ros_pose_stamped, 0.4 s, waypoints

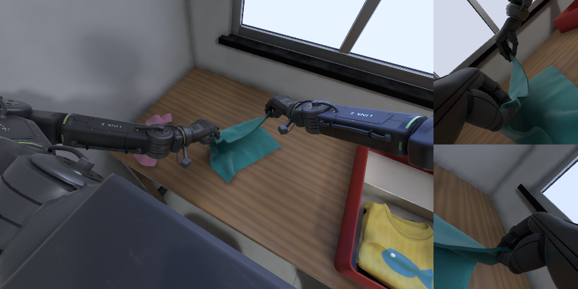R 612 108 115, 21 27 -94, 56 75 34, 0, tips 13 38 103, 18 48 105, 3 45 105, -11 42 102, -23 43 92. L 425 227 101, 38 -21 -90, -85 30 -43, 0, tips 14 -37 102, 16 -51 105, 3 -49 105, -11 -43 102, -24 -45 92. Base. Head 30 56. Camera 115 37 616, 48 28 -83, 50 -87 0
right_pose: {position: {x: 0.6124, y: 0.1079, z: 0.1149}, orientation: {x: 0.310, y: 0.935, z: 0.164, w: 0.055}}
right_gripper: {position: 0.0000}
right_thumb: {thumb_x: 0.0130, thumb_y: 0.0376, thumb_z: 0.1026}
right_index: {index_x: 0.0183, index_y: 0.0482, index_z: 0.1051}
right_middle: {middle_x: 0.0031, middle_y: 0.0450, middle_z: 0.1046}
right_ring: {ring_x: -0.0107, ring_y: 0.0418, ring_z: 0.1025}
right_little: {little_x: -0.0232, little_y: 0.0433, little_z: 0.0920}
left_pose: {position: {x: 0.4253, y: 0.2275, z: 0.1011}, orientation: {x: -0.556, y: 0.801, z: -0.198, w: 0.100}}
left_gripper: {position: 0.0000}
left_thumb: {thumb_x: 0.0141, thumb_y: -0.0371, thumb_z: 0.1018}
left_index: {index_x: 0.0162, index_y: -0.0506, index_z: 0.1054}
left_middle: {middle_x: 0.0035, middle_y: -0.0487, middle_z: 0.1045}
left_ring: {ring_x: -0.0106, ring_y: -0.0434, ring_z: 0.1021}
left_little: {little_x: -0.0235, little_y: -0.0452, little_z: 0.0921}
base: {forward: 0.0000, left: 0.0000, turn_left: 0.000}
head: {pan: 0.525, tilt: 0.977}

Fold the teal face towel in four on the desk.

right_pose: {position: {x: 0.5873, y: 0.0464, z: 0.1760}, orientation: {x: 0.398, y: 0.905, z: 0.141, w: 0.048}}
right_thumb: {thumb_x: 0.0153, thumb_y: 0.0549, thumb_z: 0.0938}
right_index: {index_x: 0.0170, index_y: 0.0364, index_z: 0.1008}
right_middle: {middle_x: 0.0036, middle_y: 0.0394, middle_z: 0.1017}
right_ring: {ring_x: -0.0107, ring_y: 0.0424, ring_z: 0.1025}
right_little: {little_x: -0.0231, little_y: 0.0433, little_z: 0.0920}
left_pose: {position: {x: 0.4467, y: 0.2225, z: 0.1774}, orientation: {x: -0.529, y: 0.830, z: -0.176, w: 0.016}}
left_thumb: {thumb_x: 0.0153, thumb_y: -0.0522, thumb_z: 0.0946}
left_index: {index_x: 0.0172, index_y: -0.0355, index_z: 0.1004}
left_middle: {middle_x: 0.0039, middle_y: -0.0433, middle_z: 0.1021}
left_ring: {ring_x: -0.0106, ring_y: -0.0432, ring_z: 0.1021}
base: {forward: 0.0000, left: 0.0001, turn_left: 0.000}
